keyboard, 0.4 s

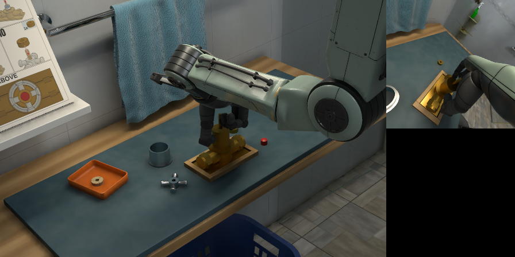R 26 730 1128, 0 100 -1, 66 1 75, 32, tips 21 21 130, 22 91 130, 8 53 83, -13 48 74. Camera 814, -3 53 85, 100 6 0

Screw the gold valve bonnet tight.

> w2 q30 x2 thumb 0 1 -1 index 0 -1 0 middle 0 0 4 ring 0 0 3
